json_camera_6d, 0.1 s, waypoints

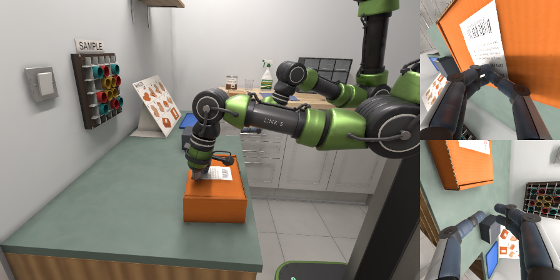R 114 -51 784, -84 50 18, -53 -78 -32, 17, tips 0 -18 146, 12 16 146, -12 16 147. L -26 91 651, -2 49 87, -36 81 -47, 0, tips 0 0 143, 12 -7 146, -12 -6 146. Base. Camera 1240, 3 -93 -38
{"right": {"position": [0.114, -0.051, 0.784], "rotation": [0.022, 0.371, -0.929, -0.535, -0.780, -0.324], "gripper": 0.017, "thumb": [0.000, -0.018, 0.146], "index": [0.012, 0.016, 0.146], "middle": [-0.012, 0.016, 0.147]}, "left": {"position": [-0.026, 0.091, 0.651], "rotation": [0.932, 0.324, -0.163, -0.363, 0.806, -0.467], "gripper": 0.000, "thumb": [0.000, 0.000, 0.143], "index": [0.012, -0.007, 0.146], "middle": [-0.012, -0.006, 0.146]}, "base": [0.000, 0.000, 0.000]}

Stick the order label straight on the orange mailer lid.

{"right": {"position": [0.113, -0.053, 0.788], "rotation": [0.016, 0.375, -0.927, -0.533, -0.781, -0.325], "gripper": 0.017, "thumb": [0.000, -0.018, 0.146], "index": [0.012, 0.016, 0.146], "middle": [-0.012, 0.016, 0.147]}, "left": {"position": [-0.024, 0.096, 0.654], "rotation": [0.934, 0.321, -0.156, -0.356, 0.806, -0.473], "gripper": 0.000, "thumb": [0.000, -0.001, 0.143], "index": [0.012, -0.002, 0.145], "middle": [-0.012, -0.003, 0.145]}, "base": [0.000, 0.000, 0.000]}
